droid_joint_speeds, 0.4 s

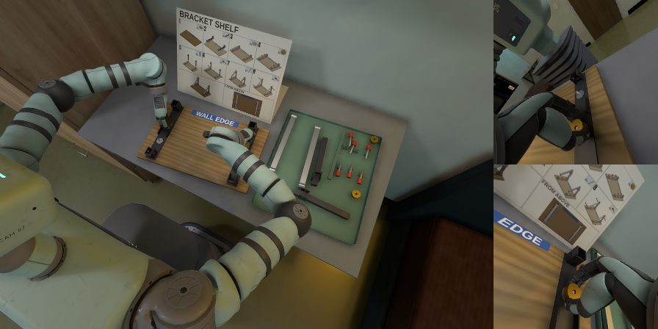R joints 62 35 -62 100 62 -111 123, 531 -91 36, -1 0 -100, 96 -29 -1, 18, tips 8 22 104, 21 51 105, 6 56 105. L joints 72 49 -73 66 154 -113 -82, 488 224 36, 0 -1 -100, 84 55 -1, 17, tips 14 -25 104, 19 -53 105, 6 -56 105. Torso joints 233. Base. Camera 194 -316 833, 31 22 -92, 45 -89 -5

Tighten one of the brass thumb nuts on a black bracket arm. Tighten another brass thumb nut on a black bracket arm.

[0.00, -0.35, 0.15, -0.31, 0.47, -0.98, 1.19, 0.98, 0.012, 0.020, -0.010, 0.000, -0.003, -0.003, -0.002, -0.013, -0.006, 0.00, 0.01, 0.00, 0.01, 0.00, 0.00, 0.00, 0.99, -0.002, 0.000, 0.001, 0.001, -0.003, 0.003, 0.000, 0.000, 0.000, 0.000, 0.000, 0.000, 0.000]
